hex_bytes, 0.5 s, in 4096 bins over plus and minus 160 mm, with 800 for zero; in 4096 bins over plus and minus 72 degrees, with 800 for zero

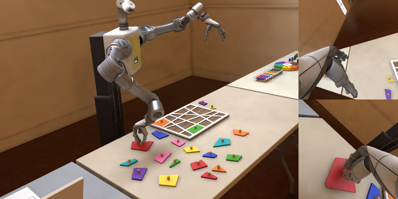R -106 855 1600, 0 100 0, -83 0 55, 16, tips 16 34 134, 25 66 135, 7 66 135, -11 44 71. L 431 415 2220, 0 100 0, -97 0 24, 104, tips 9 10 133, 25 -112 135, 7 -113 135, -11 -113 131. Base. Camera 892, -2 35 93, 100 7 0

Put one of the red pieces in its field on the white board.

7F77F987B800800800FFF7FE83380D801794803800796802800800800800800800800800800000800800800800800800800800800800800800800800800
